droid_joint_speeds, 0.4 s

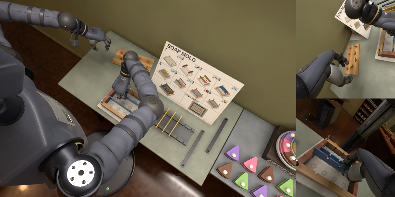R joints 66 -6 -99 59 -78 99 52, 380 47 98, -4 -5 -100, -96 -29 6, 0, tips 15 38 124, 24 53 125, 6 52 125, -10 43 56, -22 42 51. L joints 41 82 -62 123 62 -40 17, 441 300 202, 0 0 -100, -87 50 0, 37, tips 15 -21 125, 23 -72 126, 6 -73 125, -10 -40 66, -21 -39 60. Torso joints 880. Base. Camera 200 -334 1054, 25 28 -93, 75 -66 1

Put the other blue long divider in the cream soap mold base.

[-0.01, -0.02, 0.00, -0.02, 0.00, 0.00, -0.01, 1.00, 0.001, -0.002, 0.002, 0.000, 0.000, 0.000, 0.000, 0.000, 0.000, 0.000, 0.000, 0.000, 0.000, 0.000, 0.000, 0.00, 0.00, 0.00, 0.00, 0.00, 0.00, 0.00, 0.62, 0.000, 0.000, 0.000, 0.000, 0.000, 0.000, 0.000, 0.000, 0.000, 0.000, 0.000, 0.000, 0.000, 0.000, 0.000, 0.000, 0.000, 0.000, 0.000]
